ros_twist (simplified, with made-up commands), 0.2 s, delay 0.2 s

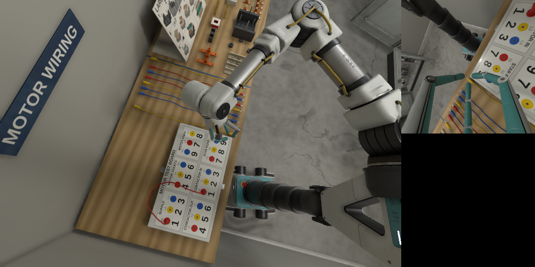R 376 -250 139, -55 13 -83, 80 -19 -56, 20, tips 0 -16 200, 14 8 200, -14 9 199. Base. Camera 565 -60 847, -10 -25 -96, -99 -7 12

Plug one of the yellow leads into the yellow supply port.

twist: {linear: {x: -0.033, y: -0.079, z: -0.176}, angular: {x: 0.17, y: 0.31, z: -0.51}}
gripper: {position: 0.020}
thumb: {thumb_x: 0.000, thumb_y: 0.000, thumb_z: 0.000}
index: {index_x: 0.000, index_y: 0.000, index_z: 0.000}
middle: {middle_x: 0.000, middle_y: 0.000, middle_z: 0.000}
cmd_vel: {linear: {x: 0.000, y: 0.000}, angular: {z: 0.00}}
